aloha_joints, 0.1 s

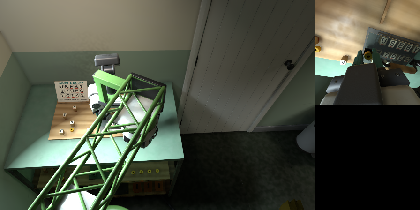R joints -3 58 -96 125 60 -103 72, 527 372 84, 0 -1 -100, 82 -58 1, 29. Torso joints 499. Base. Camera -98 -224 1266, 57 21 -79, 41 -91 6
[-0.055, 1.018, -1.680, 2.185, 1.053, -1.806, 1.256, 0.31, 0.499, 0.000, 0.000, 0.000]

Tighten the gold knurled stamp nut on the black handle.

[-0.059, 1.055, -1.699, 2.188, 1.074, -1.773, 1.059, 0.40, 0.499, 0.000, 0.000, 0.000]
